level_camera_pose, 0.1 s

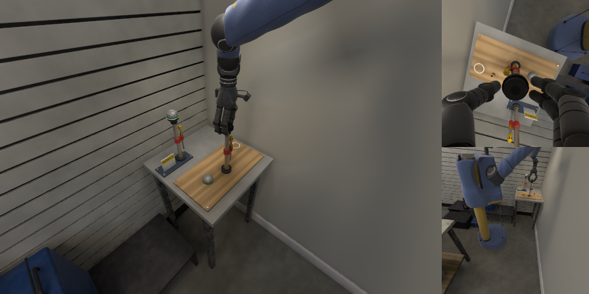R 25 417 626, 0 100 0, -42 0 -91, 58, tips 0 -41 176, 15 39 178, -15 39 178. Base. Head 11 40. Camera 1464, 0 65 76, 100 0 0
R506604406500600500458500409058t500500500i500500500m500500500 B500500500 E500500

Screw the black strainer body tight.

R506604407499600501501501400058
